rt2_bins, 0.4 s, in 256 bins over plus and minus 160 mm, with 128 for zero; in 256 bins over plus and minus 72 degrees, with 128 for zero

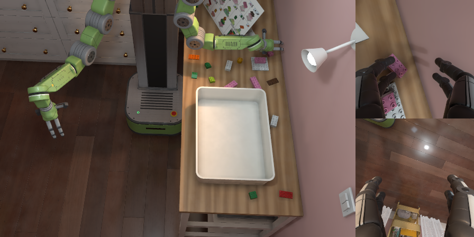R 587 -437 158, 0 0 -100, 94 35 0, 126, tips 18 -74 147, 18 74 147, -18 74 147, -18 -74 147. L 2 696 79, -44 64 -63, 32 77 55, 79, tips 18 48 147, 18 -47 147, -18 -47 147, -18 48 147. Base. Camera 1351 134 1648, -48 1 -88, -3 100 3

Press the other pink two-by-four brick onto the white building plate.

0 128 128 128 128 128 128 0 128 128 128 128 128 128 128 128 128 128 128 128 121 129 127 130 85 166 95 128 128 128 128 128 128 128 128 128 128 128 128 128 128 128
